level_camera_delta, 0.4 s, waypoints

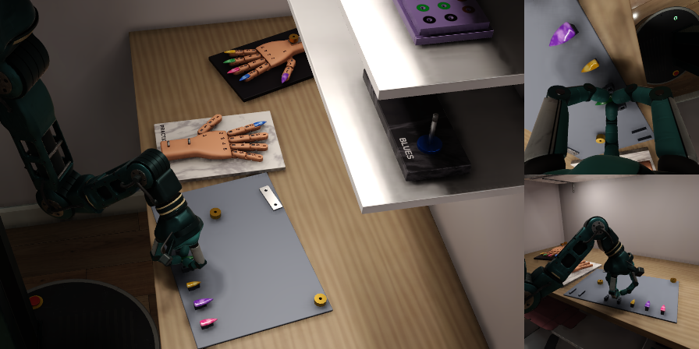R -162 1348 1048, 0 100 0, -75 0 66, 8, tips 0 -13 137, 9 5 136, -12 7 137. Base. Camera 1389, 0 72 70, 100 0 0

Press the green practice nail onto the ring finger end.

R511500524500500500492t500502499i499499499m503499498 B500500500
